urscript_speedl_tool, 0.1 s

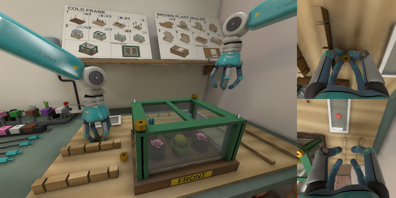R 316 69 417, 0 100 0, 87 0 -50, 35, tips 0 -24 123, 24 0 123, 0 24 123, -24 0 123. L -179 241 305, 1 100 -8, -84 5 54, 18, tips 0 14 123, 15 0 123, 0 -17 123, -16 0 123. Base. Camera 1110, 0 29 96, 100 0 0

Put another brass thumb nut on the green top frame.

speedl(in_tool([0.000, 0.000, 0.000, 0.00, 0.00, 0.00]), a=5) # right
rq_move(185) # right
set_thumb([0.000, 0.000, 0.000]) # right
set_index([0.000, 0.000, 0.000]) # right
set_middle([0.000, 0.000, 0.000]) # right
set_ring([0.000, 0.000, 0.000]) # right
speedl(in_tool([0.000, -0.004, -0.026, 0.00, 0.00, 0.00]), a=5) # left
rq_move(251) # left
set_thumb([0.000, 0.000, 0.000]) # left
set_index([0.000, 0.000, 0.000]) # left
set_middle([0.000, 0.000, 0.000]) # left
set_ring([0.000, 0.000, 0.000]) # left
set_base([0.000, 0.000, 0.00])
